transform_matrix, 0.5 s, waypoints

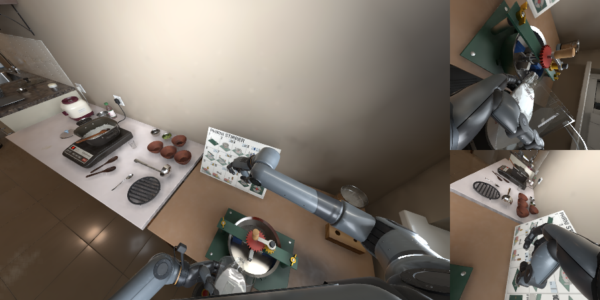R 530 -97 208, 0 1 -100, 77 64 1, 15, tips 17 25 107, 26 69 109, 6 44 75, -13 40 67. L 147 -15 167, -59 -80 7, -45 40 80, 96, tips 17 15 121, 30 -113 119, 6 -110 124, -18 -106 122. Base. Head -4 46. Camera 130 -6 803, 69 -5 -72, -7 -100 0
right matrix: -0.642 0.767 0.000 0.530 0.767 0.642 0.008 -0.097 0.006 0.006 -1.000 0.208; gripper: 0.015; thumb: 0.017 0.025 0.107; index: 0.026 0.069 0.109; middle: 0.006 0.044 0.075; ring: -0.013 0.040 0.067
left matrix: 0.668 -0.447 -0.595 0.147 -0.445 0.400 -0.801 -0.015 0.596 0.800 0.068 0.167; gripper: 0.096; thumb: 0.017 0.015 0.121; index: 0.030 -0.113 0.119; middle: 0.006 -0.110 0.124; ring: -0.018 -0.106 0.122
base: 0.000 0.000 0.000
head: -0.072 0.802

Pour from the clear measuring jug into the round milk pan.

right thumb: 0.017 0.024 0.107; index: 0.025 0.069 0.109
left matrix: 0.707 -0.388 -0.591 0.148 -0.466 0.372 -0.803 -0.016 0.531 0.843 0.082 0.168; gripper: 0.095; thumb: 0.019 -0.005 0.125; index: 0.030 -0.098 0.123; middle: 0.005 -0.095 0.126; ring: -0.019 -0.098 0.124
